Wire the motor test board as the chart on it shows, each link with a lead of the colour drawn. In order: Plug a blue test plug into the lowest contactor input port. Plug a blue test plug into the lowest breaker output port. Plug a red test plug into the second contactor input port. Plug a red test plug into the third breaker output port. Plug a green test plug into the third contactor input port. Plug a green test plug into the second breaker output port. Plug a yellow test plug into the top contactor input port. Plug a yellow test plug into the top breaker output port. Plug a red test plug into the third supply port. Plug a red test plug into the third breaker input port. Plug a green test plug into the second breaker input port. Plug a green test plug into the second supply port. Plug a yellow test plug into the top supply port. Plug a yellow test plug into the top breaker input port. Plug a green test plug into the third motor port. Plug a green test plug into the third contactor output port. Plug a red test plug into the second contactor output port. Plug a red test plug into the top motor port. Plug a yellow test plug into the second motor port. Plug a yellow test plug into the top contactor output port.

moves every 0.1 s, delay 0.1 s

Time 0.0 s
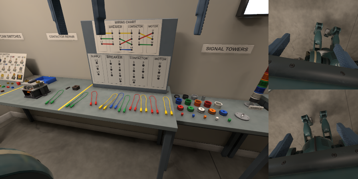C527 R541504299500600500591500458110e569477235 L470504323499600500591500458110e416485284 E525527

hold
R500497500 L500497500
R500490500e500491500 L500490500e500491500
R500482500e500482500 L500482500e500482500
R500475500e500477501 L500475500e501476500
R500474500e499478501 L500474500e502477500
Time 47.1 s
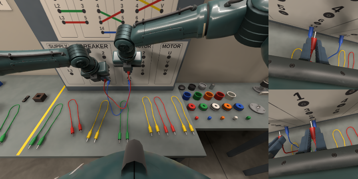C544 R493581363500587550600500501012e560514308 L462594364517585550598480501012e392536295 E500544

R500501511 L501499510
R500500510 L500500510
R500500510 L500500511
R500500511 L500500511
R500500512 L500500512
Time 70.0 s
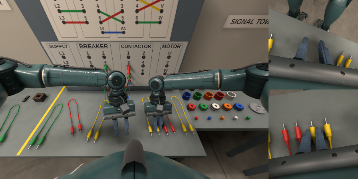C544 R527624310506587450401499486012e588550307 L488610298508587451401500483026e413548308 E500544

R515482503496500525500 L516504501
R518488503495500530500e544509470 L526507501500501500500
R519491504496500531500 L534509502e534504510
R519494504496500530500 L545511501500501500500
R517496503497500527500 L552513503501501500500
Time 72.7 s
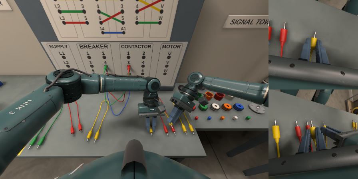C544 R539615312449564443426433490012e613557288 L519626309505587450400500490013e449559312 E500544

hold
R500495498 L500498498
R501486493 L500490494
R503477482500501499500 L498481485e491487503
R505472467500503497500 L495476474500498500500e483484503
R505470464500507492500 L487469471500496500500e474481503
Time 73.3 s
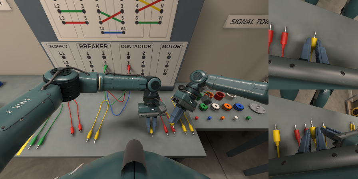C544 R540610309449565443426434490012e616555285 L519622306505587450400500490012e447557313 E500544

R503471474500513485500 L477459478500494500500e463477501
R500472487499518480500 L469452488499491500500e457471499
R497473495498522479500e506480494 L467451495499487500500
R496475499496526480500e502482496 L469454499499482500500
R493475503495531482500e502481497 L473458502499476500500
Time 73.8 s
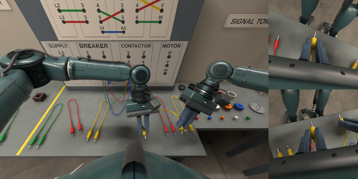C544 R541595297456578455411456511012e624544276 L507601297512587452403500477012e428543313 E500544

R491479505493534485500e502486497 L477468504499471500500
R489480507493536488500e500486498 L481473507500467500500
R488483507492537491500 L484478509500465500500
R487484508492537493500 L486481509500464500500
R487485510492538495500 L486483511500463500500
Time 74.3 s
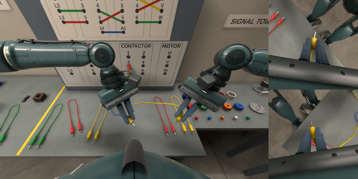C544 R536584300456585473426482565012e625536274 L496585299535587464427500431012e404533303 E500544

R485485512493538496500 L485485512499463500500
R483485513493538497500e497486503 L484485514499463500500
R482485515493538498500e494483506 L483485516499462500500
R481485516494538500500e493483507 L481485517499462500500
R481485517495538501500e490483509 L480486518498462500500
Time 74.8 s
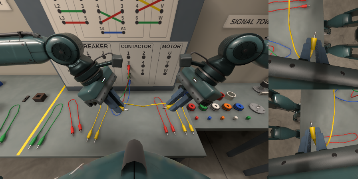C544 R528577306451587494483497598012e623531275 L488577306549587492485499401012e389528290 E500544

R479485518495537501500e486479513 L479485519498463500500
R478486519495537501500e480475517 L478485520498463500500
R477485521496537502500 L476486521498463499500
R477485522497537502500 L476486523499463499500
R476486523498537502500 L477486525498463498500
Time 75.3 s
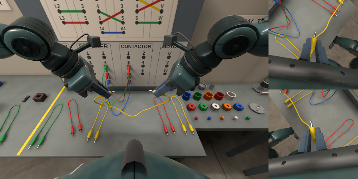C544 R518569316454587520547504588012e615519283 L477569316545586522550496413012e381522279 E500544

R476487525498536502500e460468519 L478486526498464498500
R476487528497536503500e457470518 L479487529498465497500e503488498
R476488531497535504500e455476517 L481487533499466496500e506487502
R475490536498532506500e456483516 L485489538499468495500
R475492543499529507500 L489491543499471494500
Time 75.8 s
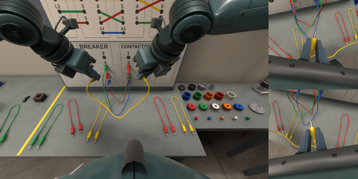C544 R505563329471586541590510542012e594505293 L465562330528586542591490460012e382518277 E500544

R477496548499524507500 L493497548499475494500
R479504551499520506500 L497504551499480494500
R484513548500514505500e469512517 L500512548500487495500e518501521
R491521541500507503500e479515514 L501520541501494498500
R497521530 L502520530
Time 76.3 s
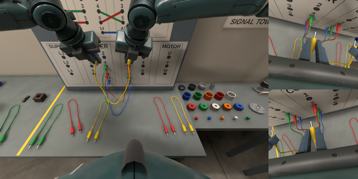C544 R493562353481585549598520503012e574505302 L462562354518585549598480500012e390516286 E500544

R500516520 L502516519500500500500
R501509511 L501509511
hold
hold
hold
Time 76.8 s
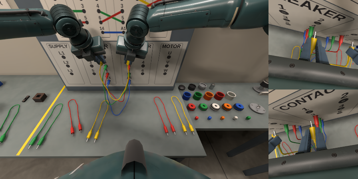C544 R492569363481585550598521501012e571510305 L462569364517585550598480501012e394518291 E500544

R500500500
hold
R500500504 L500500505
R499500508 L500500511
R499501511 L501500513
R500500510 L500500511500499500500
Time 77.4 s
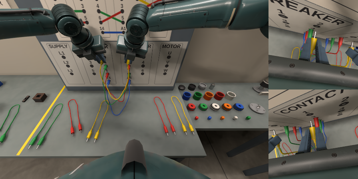C544 R492569365481585549598521501012e570511306 L462569367517585550598480501012e395519292 E500544

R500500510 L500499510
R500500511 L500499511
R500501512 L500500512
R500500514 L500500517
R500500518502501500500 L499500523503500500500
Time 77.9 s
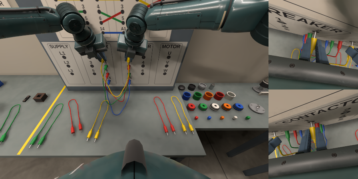C544 R492569371481585549598521501012e568514308 L462569371517586548598480502012e397519296 E500544

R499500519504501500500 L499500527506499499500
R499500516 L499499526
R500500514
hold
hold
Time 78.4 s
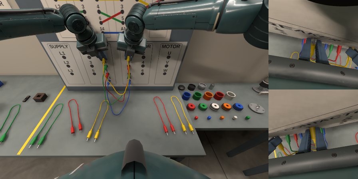C544 R492569373482585550598520501012e566515309 L462570375517585549598480502012e399520297 E500544

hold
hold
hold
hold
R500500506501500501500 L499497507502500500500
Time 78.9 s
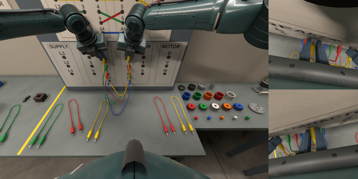C544 R492569373482585550598520501012e566515309 L462570375517585549598480502012e399520297 E500544

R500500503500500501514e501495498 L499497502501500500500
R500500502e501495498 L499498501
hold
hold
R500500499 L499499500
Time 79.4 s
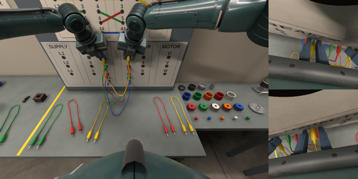C544 R492569373482585550598521501026e567514308 L462569374517585550598480502012e398520296 E500544

R501494494 L499497491
R502486485500499499500 L499495478500501500500e490493489
R504479468500497497500 L498492460500503502500e483490481
R506478453500494495500 L496491448500506504500e478492476
R509485445500488494500 L493495444500512506500e474498473
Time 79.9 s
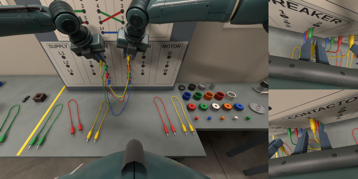C544 R494563364482585550598518504026e570509305 L462567362517585550598481499012e394518291 E500544

R513496443501482494500 L492500446500519506500e472504471
R517507449501475495500 L493507452500525506500e473511472
R521514455501470495500 L495511457501530505500e474516472
R523518461501467495500 L496515461501533504500
R524521464501466496500 L496517464501535504500
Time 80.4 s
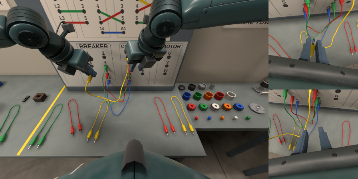C544 R502564338472586543590508542026e587505297 L459569337528586544591491460012e380521277 E500544

R524522467501465497500 L497518467501536503500
R525521470502465498500 L498517470501536503500
R525520472502464498500e537527480 L500518471502537502500
R524519474502463498500e530526481 L503518473502539502500
R523518476502463498500e526525482 L505519475502540502500
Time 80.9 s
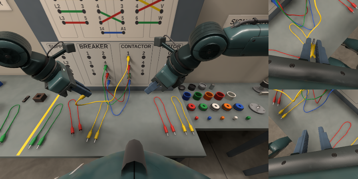C544 R515575322455587522548503588026e609519288 L458578321546586522549497413012e372531266 E500544

R523517477502463499500e521525484 L507518477501540501500
R522515479502463500500e516522487 L508518478501540500500
R522514481501463500500e511518491 L509518480501540500500
R521513482501463499500e506515496 L511518482501540501500
R521512483501463499500e503511499 L512518483501540501500
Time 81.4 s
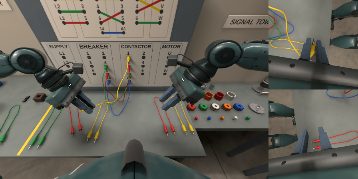C544 R526583310451587492484501599026e620531281 L462587309549586490480500402012e374535270 E500544

R520511484501464500500e501508501 L513517485500540500500
R520510485500465500500e498505504 L513517486500539500500
R520511486500464500500 L514518486500539500500e529502536
R519511486500464499500 L514519487500539500500e533503536
R519511487500465500500 L513520488500539500500e535506534
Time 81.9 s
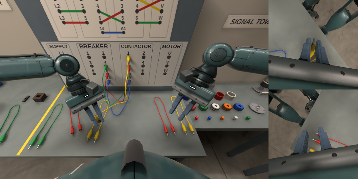C544 R537588302465587464428500570026e620535282 L469596301531586460421500439012e385536288 E500544

R519512487500465500500 L513522489500539500500e539509533
R518515487500464500500 L513525491500539500500e542512531
R515516489501466500500 L513529495501536500500e542514527
R510518493500472500500 L510536500501528500500e536518521
R505517497500480499500e494503509 L507540506500519500500e529521514
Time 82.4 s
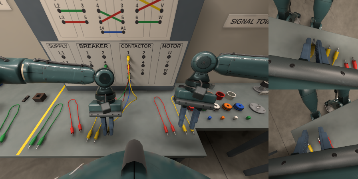C544 R546594296492587451401500515026e616537287 L476609297499587450400500502012e405540304 E500544

R501513499500488499500e492504509 L504535507500510500500e520519508
R500507500500494500500 L502526505500505500500e511513504
L501517503
R500502500 L500513501
R500500501501500500500 L500509501501500500500
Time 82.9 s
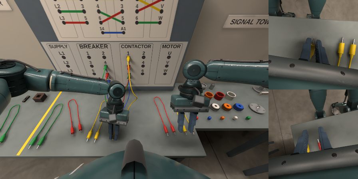C544 R546600296501586450400500499026e613540291 L477624299492586450401500516012e415549309 E500544

L500508501
R500500500 L500506501
L500503501500500500510
L500503501500500500509
hold
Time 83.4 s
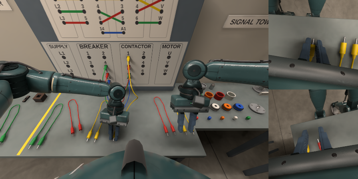C544 R546600296501587450400500499026e613540291 L477626300491587451401499517019e415550309 E500544

hold
hold
hold
hold
hold
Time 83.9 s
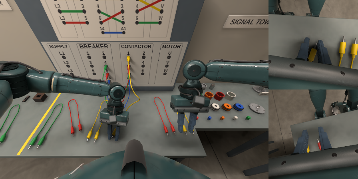C544 R546600296501587450400500499026e613540291 L477626300491586450401499517020e416550309 E500544

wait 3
L499500501500504499504
L497497504500509499500
L497496508500511500500
L500496512501510500500
L502499514
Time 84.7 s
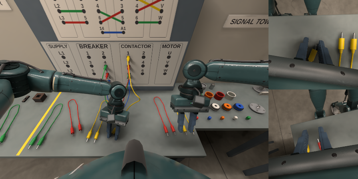C544 R546600296501587450400500499026e613540290 L476625301486586452404500527024e417550309 E500544

L503501513
L503504508
L502505504
L500504501
hold
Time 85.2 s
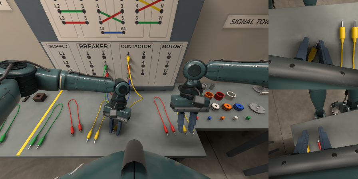C544 R546600296501587450400500499026e613540290 L477626306484587453405500532024e420551310 E500544

hold
L500495500500500500503
L499487500
L499482502e497487500
L499484505
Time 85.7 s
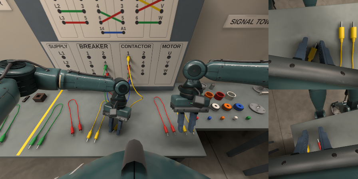C544 R546600296501587450400500499026e613540290 L477624306485587452405500532028e420550310 E500544

L500491505
L500496502
hold
hold
L501503503500503500500
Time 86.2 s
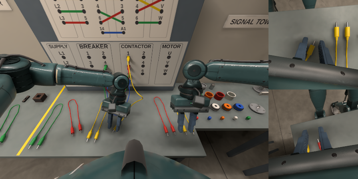C544 R546600296501587450400500499026e613540290 L477619308485587453405500532028e419547310 E500544

L502505506500506500500
L503508509500508501500
L504510509500508501500
L503512507500506500500
L501513504500504500500
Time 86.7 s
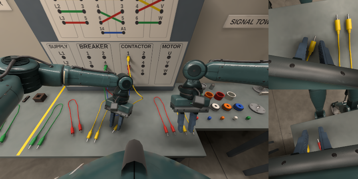C544 R546600296501587450400500499026e613540290 L478622311479586454409500541028e424548312 E500544

L500511502
L500507500
L500503500
hold
hold
L500502500501500500472
